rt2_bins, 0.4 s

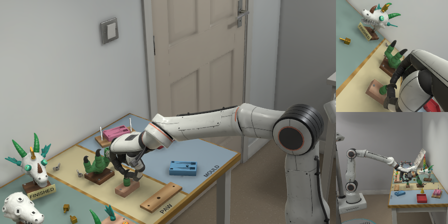R 638 -213 858, 11 -19 -98, 91 -38 17, 2, tips 24 49 154, 26 79 157, 9 64 89, -15 61 79, -31 60 72. Camera 111 1060 1810, 25 -85 -47, -96 -26 -4

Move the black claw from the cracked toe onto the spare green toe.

0 128 128 127 128 128 128 255 128 128 128 128 128 128 128 128 128 128 128 128 128 128 128
